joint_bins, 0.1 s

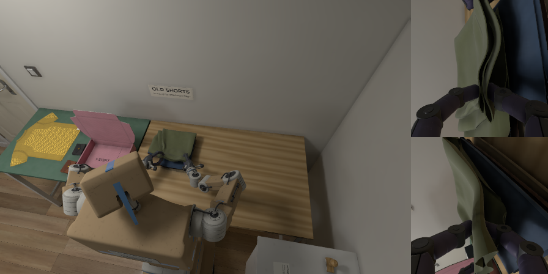R joints 64 16 -122 86 31 -39 -88, 511 -6 895, 77 51 -38, -44 0 -90, 2, tips 0 -12 144, 0 7 143. L joints 51 42 -100 100 23 -26 75, 500 132 905, 78 -50 -39, -44 1 -90, 1, tips 0 13 144, 0 -5 142. Torso joints 557. Base. Camera -215 -335 2144, 58 14 -80, 18 -98 -5

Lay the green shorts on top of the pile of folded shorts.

127 127 127 127 129 128 127 0 128 128 128 128 128 128 125 126 126 127 135 127 124 0 128 128 128 128 128 128 128 128 128 128
